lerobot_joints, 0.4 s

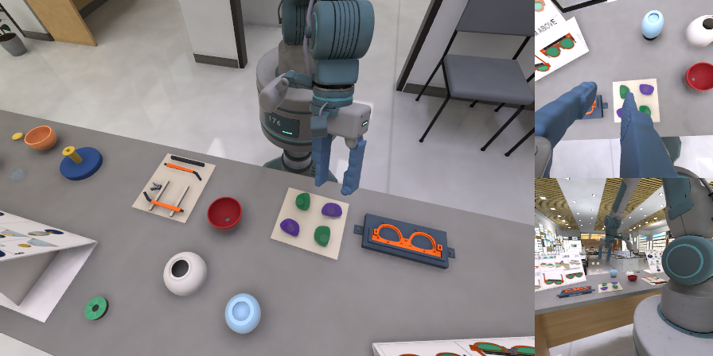R joints -34 10 119 -3 26 -136, 476 289 216, 36 21 -91, -10 -96 -26, 43. Torso joints 210. Base. Camera 761 366 644, -45 -33 -83, -54 84 -5
{"j1.pos": -33.5, "j2.pos": 10.1, "j3.pos": 119.1, "j4.pos": -2.8, "j5.pos": 26.2, "j6.pos": -135.5, "grip.pos": 48, "t1.pos": 209.8, "forward.pos": 0.0, "left.pos": 0.0, "turn_left.pos": 0.0}

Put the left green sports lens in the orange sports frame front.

{"j1.pos": -33.6, "j2.pos": 9.9, "j3.pos": 118.7, "j4.pos": -2.7, "j5.pos": 26.8, "j6.pos": -135.5, "grip.pos": 48, "t1.pos": 168.3, "forward.pos": 0.0, "left.pos": 0.1, "turn_left.pos": 0.0}
